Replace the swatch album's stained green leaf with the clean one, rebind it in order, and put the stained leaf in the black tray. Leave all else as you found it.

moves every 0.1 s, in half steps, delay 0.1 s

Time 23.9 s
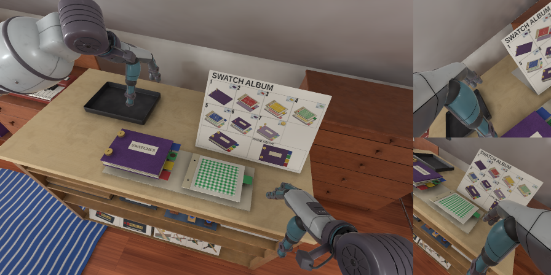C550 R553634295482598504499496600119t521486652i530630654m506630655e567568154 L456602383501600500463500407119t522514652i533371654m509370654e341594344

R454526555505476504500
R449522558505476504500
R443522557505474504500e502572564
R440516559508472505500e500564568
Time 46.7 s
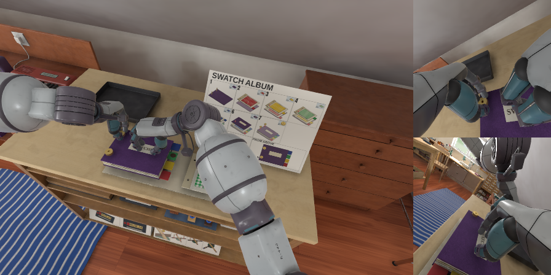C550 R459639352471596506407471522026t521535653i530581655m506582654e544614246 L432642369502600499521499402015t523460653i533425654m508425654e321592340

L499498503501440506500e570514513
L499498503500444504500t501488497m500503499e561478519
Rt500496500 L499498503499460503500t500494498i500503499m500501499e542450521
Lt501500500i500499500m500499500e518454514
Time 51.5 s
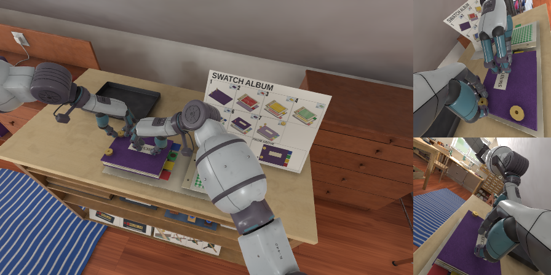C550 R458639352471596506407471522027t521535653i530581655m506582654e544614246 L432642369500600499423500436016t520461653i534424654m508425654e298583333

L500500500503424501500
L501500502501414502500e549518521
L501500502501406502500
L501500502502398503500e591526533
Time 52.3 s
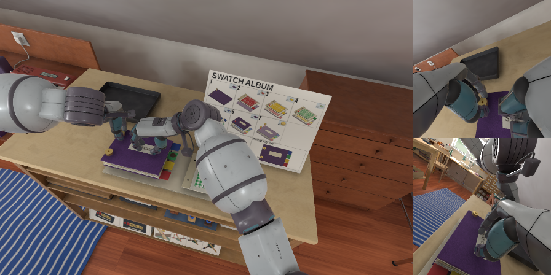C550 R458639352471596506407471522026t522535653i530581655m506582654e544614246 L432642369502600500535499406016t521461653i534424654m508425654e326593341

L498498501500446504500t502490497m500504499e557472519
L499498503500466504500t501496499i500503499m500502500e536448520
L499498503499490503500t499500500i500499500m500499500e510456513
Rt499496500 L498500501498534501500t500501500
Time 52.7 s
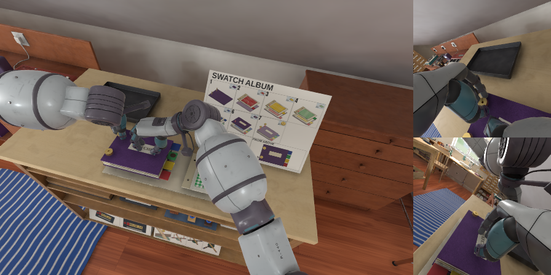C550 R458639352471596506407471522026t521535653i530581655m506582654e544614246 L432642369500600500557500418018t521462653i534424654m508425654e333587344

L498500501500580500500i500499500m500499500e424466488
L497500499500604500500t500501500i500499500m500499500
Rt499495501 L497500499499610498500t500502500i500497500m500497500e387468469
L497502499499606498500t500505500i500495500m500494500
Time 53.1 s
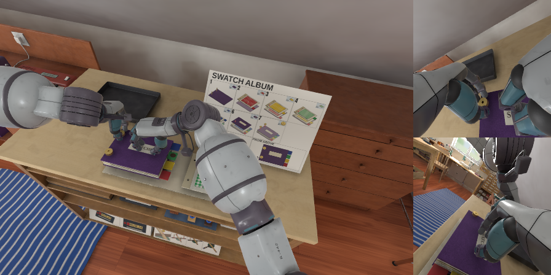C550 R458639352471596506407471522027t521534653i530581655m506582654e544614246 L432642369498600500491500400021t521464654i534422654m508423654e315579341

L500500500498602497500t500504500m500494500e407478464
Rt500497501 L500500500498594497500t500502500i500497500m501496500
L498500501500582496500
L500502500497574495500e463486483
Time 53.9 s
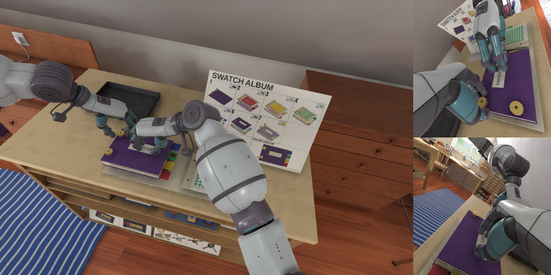C550 R458639352471596506407471522026t521535653i530581655m506582654e544614246 L432642369499600501404499473030t521467653i534417654m509418654e298573334

L501500502499564498500
L501502502497566499500e531540511
L503500501497568499500e542566511
Rt501497501 L503502501498578501500e562586513
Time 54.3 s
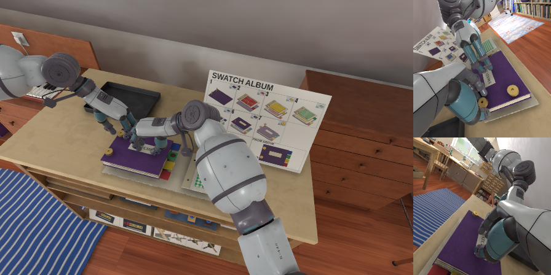C550 R458639352471596506407471522027t521534653i530581655m506582654e544614246 L432642369500600500402500522030t521467653i534417654m509418654e304581336

L502502503498592501500
L503504501498602501500
L503500501499606503500t500497499
L503500501499608503500t500494499i500503500m500503500
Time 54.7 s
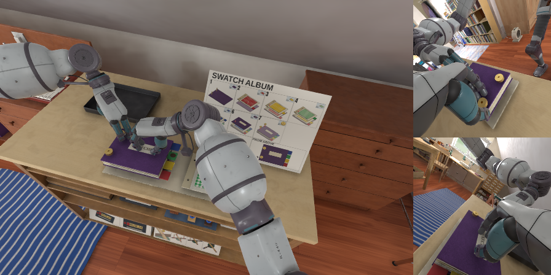C550 R458639352471596506407471522027t522535653i530581655m506582654e544614246 L431642369501600501442500582029t521467653i534417654m509418654e323590341

L503500501499608503500t500494500i500507500m500507500e611486527
L503500501499576503500t500495500i500510500m500510500
Rt500497501 L503500501500532504500t500502500i500505500m500504500
L500500500500508504500i500504500m500499500
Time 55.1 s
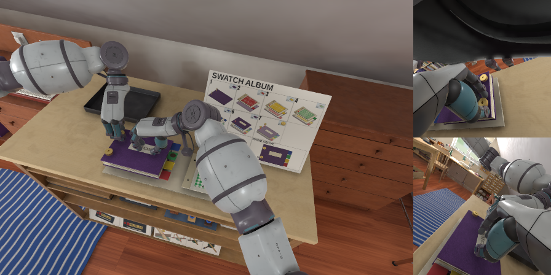C550 R458639352471596506407471522026t522535653i530581655m506582654e544614246 L432642370501600500493500600019t522463653i534425655m509424655e338588345

Lt500495499i499500499m500501499
Lt500489498i499503499m499504498
Lt501488497m499505498
L502502499t500492498
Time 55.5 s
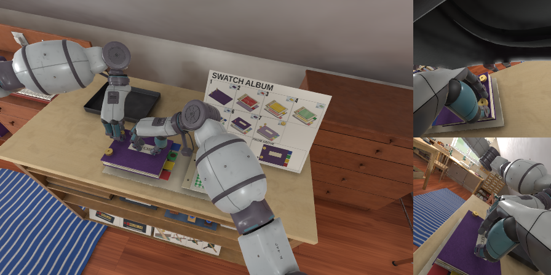C550 R458639352471596506407471522026t522535653i530581655m506582654e544614246 L432642370500600500494500600017t522462653i533425654m509423654e339588345

Lt500492498
L502502499500486500500t500491498i499504498m500506498
L502502499500446500500t500489497i499505498
L500502500502410499500e410512481
Rt500496501 L498502501501394497500t501488497m500504499
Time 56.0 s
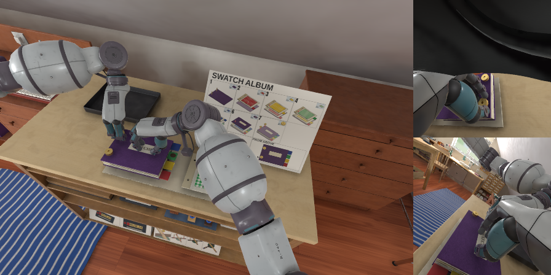C550 R458639352471596506407471522026t522535653i530581655m506582654e544614246 L432642369499600500467499594016t521462653i533426654m509425654e329589343

L499502498500392496500e390506467
L500502500500398496500t502488497m500505498
L500502500501404497500e407478468
L500502500501414497500
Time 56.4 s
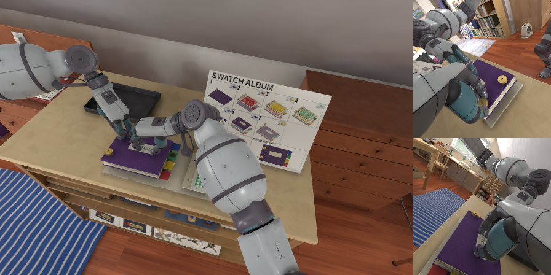C550 R458639352471596506407471522027t521534654i530581655m506582654e544614246 L432642369498600500410498543016t520461653i533426654m509425654e309588337

Rt500497500 L500502500501422494500
L498502501502426496500e450482480
L498502501501430497500e464472487
L500502500501434497500
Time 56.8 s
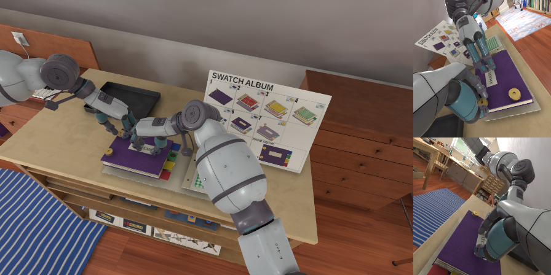C550 R458639352471596506407471522027t521534653i530581655m506582654e544614246 L432642369499600500401499486016t520461653i533426654m509424654e299583333

L500502500502434499500
L498502501503432501500e500502500
L498502501503428501500
L500502500503426501500
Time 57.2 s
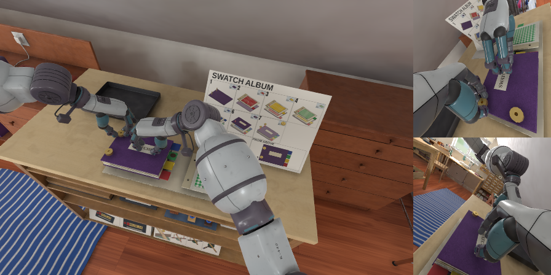C550 R458639352471596506407471522027t521535653i530581655m506582654e544614246 L432641369500600499420499439016t520461653i533426654m509424654e299583333

L500502500503418501500e541518517
L500502500501408502500
L499500503501400502500t504489498e586524531
L499500503502394503500
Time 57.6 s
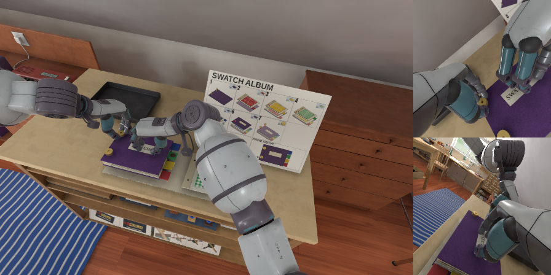C550 R458639352471596506407471522027t521535653i530581655m506582654e544614246 L432642369501600499473499404015t520460653i533425654m509424654e311588337

L500500500502404503500e602526528
L500500500502426503500
L500500500501440506500
L500500500500444504500e565488518
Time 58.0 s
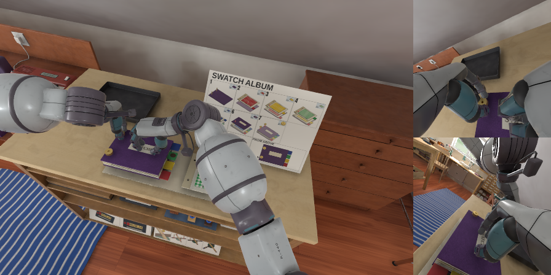C550 R458639352471596506407471522026t522535653i530581655m506582654e544614246 L432641369502600500537499407016t522461653i534425654m509425654e328594341

Rt500497501 L501500502500458504500t500494498i499503499m500503499e544450522
L499500503t500501500i500501500m500501500e519450516
L497500502499522503500i500499500m500499500e482462504
L497500502498568501500t501501500
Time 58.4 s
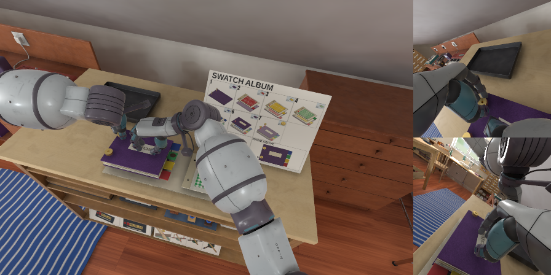C550 R458639352471596506407471522026t522535653i530581655m506582654e544614246 L432642369500600500556500417017t521462653i534425654m509424654e332585344

L498502501500598500500i500499500m500498500e401462481
Rt500496501 L498502501500608500500t499501500i500499500
Rt500496501 L498500501499606498500t499504500i500495500m500495500
L498500501498602497500t499505500i500493500m500495500e401482463
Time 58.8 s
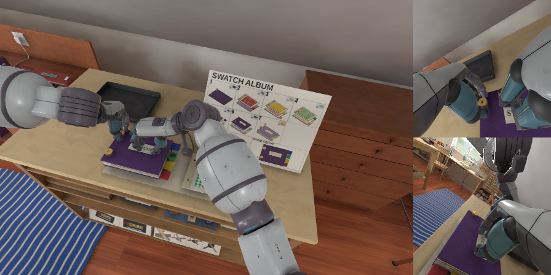C550 R458639352471596506407471522026t521535653i530581655m506582654e544614246 L432642369498600500487500401021t522464653i534423654m509422654e311579339

L500500500498596497500t499503500i500495500
L500498500498586497500e439478474
L498500501498578497500m500499500
L499500503498572497500
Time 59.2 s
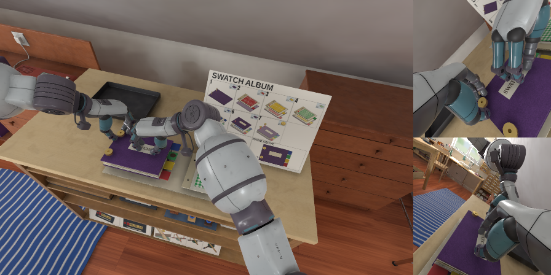C550 R458639352471596506407471522027t521535653i530581655m506582654e544614246 L432642369498600500427499431030t521467654i534417654m509418654e299574335

L499502503498568497500
L499500503498564497500e497490499
L499498503498562497500
L502498503496564498500
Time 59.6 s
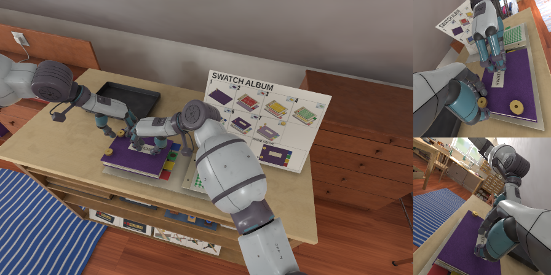C550 R458639352471596506407471522026t521535653i530581655m506582654e544614246 L432642369499600501403499475030t521467654i534417654m509417654e298573334

L504500502497566499500e531538511
L504500502497566499500e537564510
L503502501498574501500e554584511
Rt500496500 L501502502498588501500e577576518
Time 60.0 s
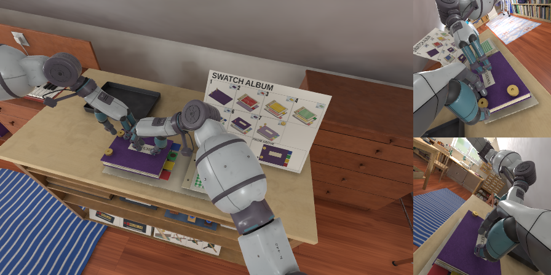C550 R458639352471596506407471522026t521535653i530581655m506582654e544614246 L432641369500600501403500524030t521467654i534417654m509417654e306585336

L501502502498598501500
L503502501498606501500
L503500501499608503500t500496500i500502500m500503500e616494534
L503500501500608504500t500494500i500506500m500506500
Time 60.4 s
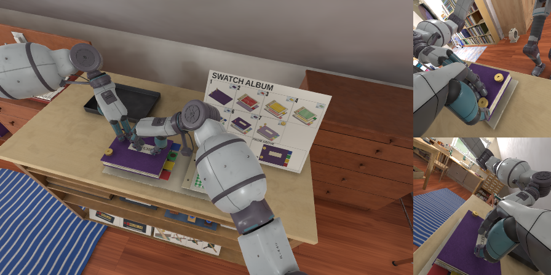C550 R458639352471596506407471522027t522534653i530581655m506582654e544614246 L432642369502600501446500584030t521467654i534417654m509417654e327590342

L503498501500588504500t500494500i500509500m500509500e595482523
L503500501498546504500t500494500i500504500m500505500
Lt500500499i500504500m500505500
Rt500496501 Lt500496499i499501500m500500499
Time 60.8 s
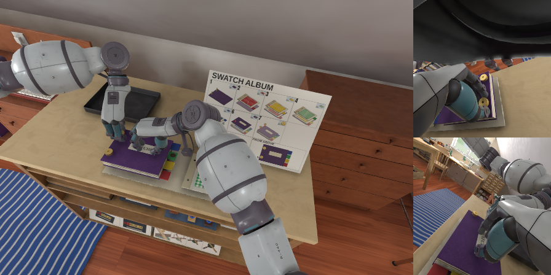C550 R458639352471596506407471522026t522535653i530581655m506582654e544614246 L432642369501600500493501600019t521463654i534423655m509425654e339588345

Lt501492498i499504499m500502499
L500500500501500502500t501489497i499504498m500502498
Rt500497501 Lm500503499
L500500500500480500500t501490498i499505499m500504499
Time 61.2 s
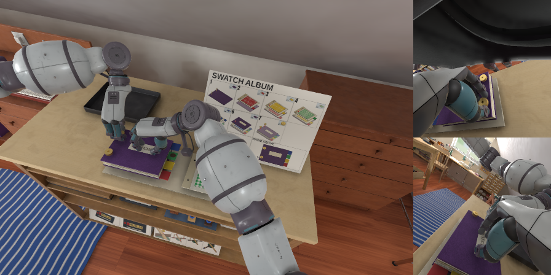C550 R458639352471596506407471522026t522535653i530581655m506582654e544614246 L432642369500600500493500600017t521462653i533424654m509425654e339588345

R500508500 L500500500500438500500
L499500498502404499500e407510480
L499500498501392497500t502488497i499506498
Rt499496501 L497502499501394497500t502487496e390504467
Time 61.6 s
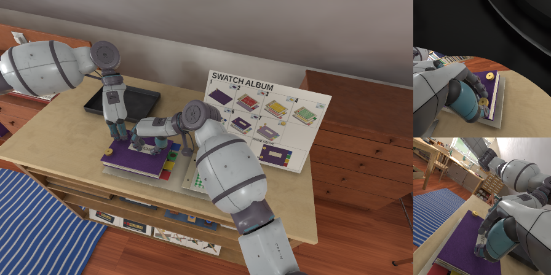C550 R458639352471596506407471522026t522535653i530581655m506582654e544614246 L432642369498600501445498583017t520462654i533424655m509426654e323590341

L500502500500400496500t503485496i499506498m499504498e399492466
L499500498500406496500e410476469
L499500498500416496500
Rt499496501 L499502498502424496500
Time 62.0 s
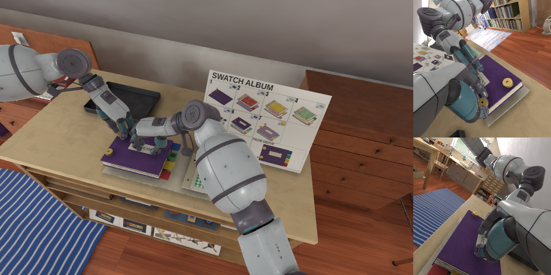C550 R458639352471596506407471522026t522535653i530581655m506582654e544614246 L432642370498600500403498524016t520461653i533424655m508426654e304586335

L502500499502428496500e456480483
L502500499501432497500e468472490
L502502499502434499500
L502502499502434499500
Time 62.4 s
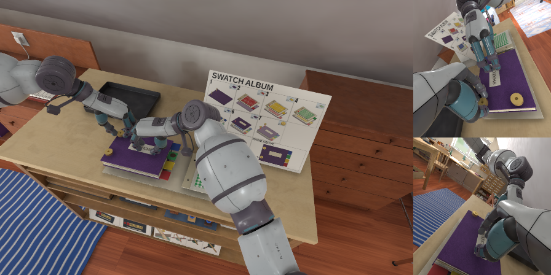C550 R458639352471596506407471522026t521535653i530581655m506582654e544614246 L432642369499600499406499466016t520461653i533424655m508426654e298582333

L500502500502430499500
L502500499502428499500e515510505
L502500499503424501500
L503500501501416502500
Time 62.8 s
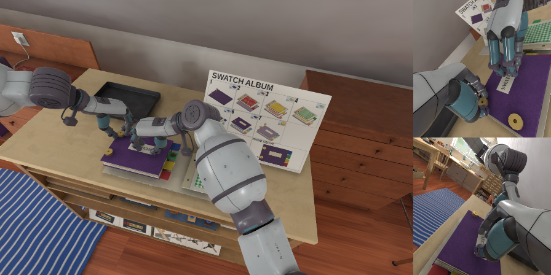C550 R458639352471596506407471522026t522535653i530581655m506582654e544614246 L432641369501600499438500422016t520461653i533424655m508426654e300585333

L503500501501408502500e572524528
L503500501502400503500
L503500501502394503500e607524535
L503498501502408503500t503487497i499508498
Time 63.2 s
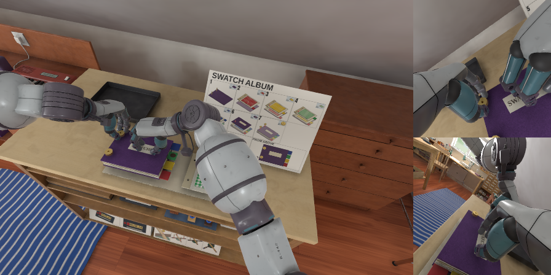C550 R458639352472596506407471522026t521535653i530581655m506582654e544614246 L432642369502600499497499400016t521461653i533424655m508426654e317590339

L503498501503430505500
Rt499495500 L501498502501442506500e571514515
L501500502500446504500t503488497i499507498e562474520
L501500502500462504500t501495499i499503499m500502500e543452520
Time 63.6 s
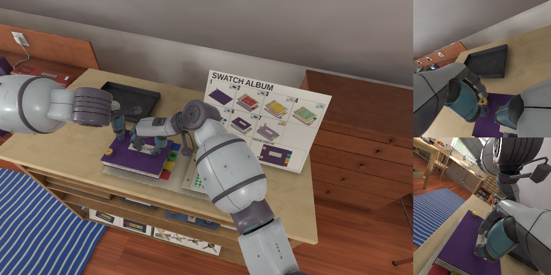C550 R458639352472596506407471522026t521535653i530581655m506582654e544614246 L432642369502600500548499412016t521461654i534424655m508426654e331592343

Rt499495501 Lt499500500i499500500m500499500e517456513
L499498503499530503500t500501500i500499500
L499500503498578501500m500499500e424460491
L498502501500602500500t500501500i500499500m500499500
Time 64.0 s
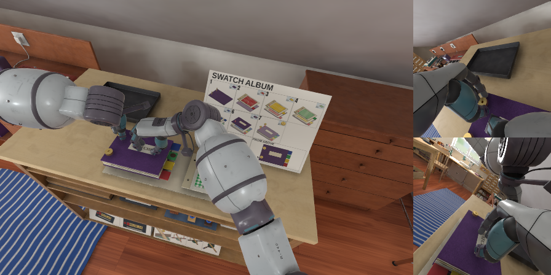C550 R459639352471596506407471522026t522535653i530581655m506582654e544614246 L432642369500600500542500409019t521463654i533423655m508425654e327583343

L497500499499608498500t500502500i500498500m500498500e389472470
L498500501499606498500t499505500i500494500m500493500
L498500501498602497500m500492500e404478463
L498500501498594497500t500503499m501495500
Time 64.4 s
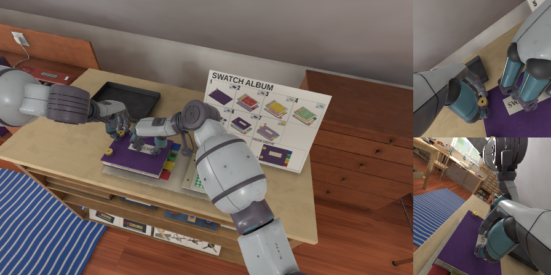C550 R458639352471596506407471522027t521534653i530581655m506582654e544614246 L432642369498600500465499406026t521466654i534419655m508420654e306577337

L499500503498582497500t501500499
L501502502498576497500e464480484
Rt500496501 L499500503498572497500
L499500503498566497500
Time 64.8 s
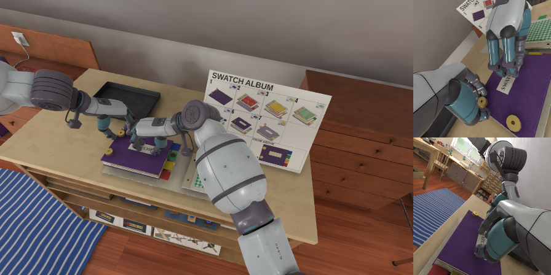C550 R458639352471596506407471522027t521534653i530581655m506582654e544614246 L432642369498600501417499444030t521467653i534417655m509417654e298573334

L499500503498564497500
L500500504496564498500
L502500503497564499500
L502500503497566499500e527540509
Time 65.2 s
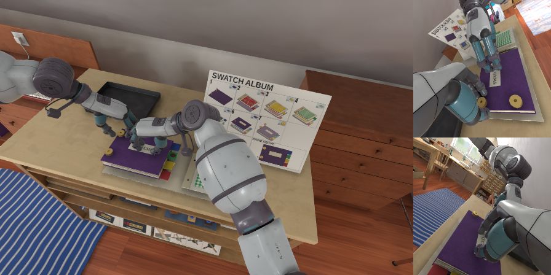C550 R458639352472596506407471522027t521535653i530581655m506582654e544614246 L432641369499600501401500489030t521467653i534417655m509417654e300574335

L503500501497568499500e536566508
L503502501498578501500e560586512
L501502502498590501500e581570520
Rt500496501 L501504502498600501500
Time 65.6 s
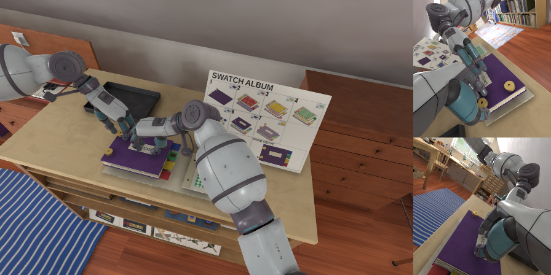C550 R458639352472596506407471522027t521535653i530581655m506582654e544614246 L432641369500600501410500544030t521467653i534417655m509417654e312589338

L504500502499606503500i500502499
L503502501498608504500t500497500i500505499m500503500e616492534
L503500501498608504500t500493500i500506500m500507500
L503498501500580504500t500490500i500508500m500510500
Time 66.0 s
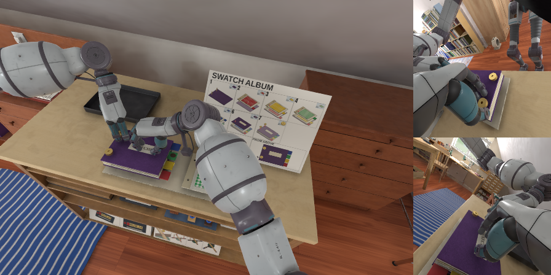C550 R458639352472596506407471522026t522535653i530581655m506582654e544614246 L432642369502600500468500595026t522466653i534420654m509418654e334589344

L503498501500536504500t500497500i500504500m500505500
Lt499502500i500505500m500505500
L500502500499502503500t499496499i500501500m500501499
Lt500490497i499503499m499503498
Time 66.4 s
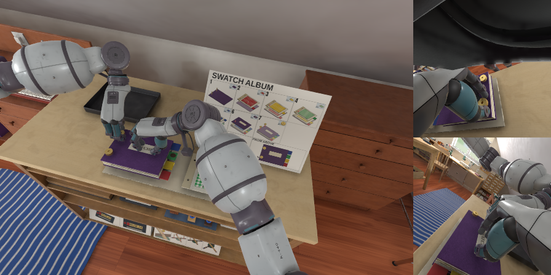C550 R458639352472596506407471522026t521535653i530581655m506582654e544614246 L432642369501600500493500600019t522464654i534426655m509424655e339589345

Lt500488497
hold
Li500504499m500505499
L502500499500490500500t500489498e490494499
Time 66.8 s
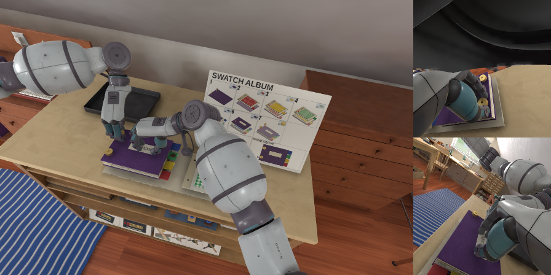C550 R458639352471596506407471522026t522535653i530581655m506582654e544614246 L432642369500600500493500600017t522462653i533425654m508424654e339589345

Rt499496501 L502500499500450500500t500488497i499505498m500506498e453500492
L500500500500412500500t500487497
Rt499495501 L497502499501394497500t501486496
Rt499495501 L498500501501392497500e387506467
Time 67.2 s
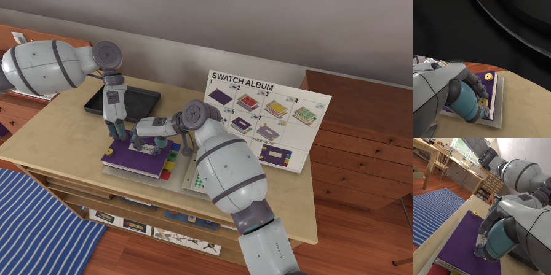C550 R458639352471596506407471522026t522535653i530581655m506582654e544614246 L432642369499600500450499587015t521462653i533426654m509426654e324590341

L500500500501398497500
L500502500501404497500i499505499e404478468
L500500500500412496500
L500500500501422494500
